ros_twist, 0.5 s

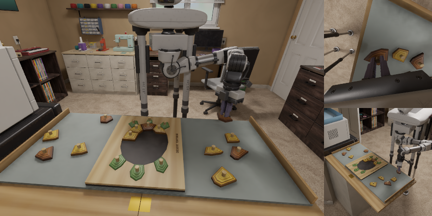R 584 190 87, 0 0 -100, 94 35 0, 13. Base. Camera 1147 -193 449, -86 14 -48, 16 99 1

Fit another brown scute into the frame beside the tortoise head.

twist: {linear: {x: 0.092, y: -0.220, z: 0.008}, angular: {x: 0.00, y: 0.00, z: -1.30}}
gripper: {position: 0.000}
cmd_vel: {linear: {x: 0.000, y: 0.000}, angular: {z: 0.000}}
